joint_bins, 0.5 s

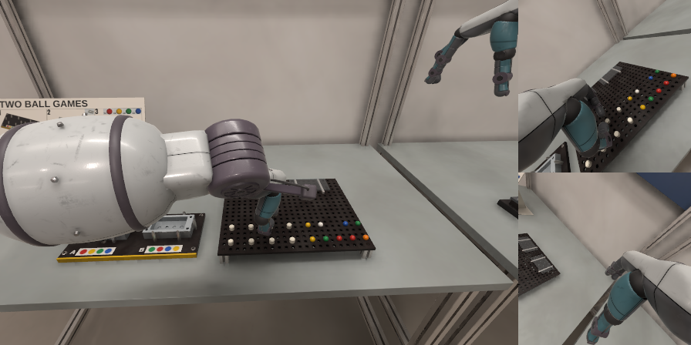R joints 41 90 32 94 90 -89 4, 603 -676 1138, 0 0 -100, 100 0 0, 119, tips 21 -14 152, 30 130 154, 6 130 155. L joints 127 18 -89 117 55 -72 67, 621 -214 878, 4 -5 -100, -79 61 -6, 4, tips 24 -41 133, 26 -76 135, 9 -54 93. Torso joints 272. Base. Head -23 31. Camera 263 -36 1243, 79 -34 -52, -39 -92 0

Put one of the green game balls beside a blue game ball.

128 128 128 128 128 128 128 255 128 128 128 128 128 128 128 128 128 129 83 126 112 125 106 159 9 128 128 128 128 128 128 128 128 128 128 128 128 128 128 128
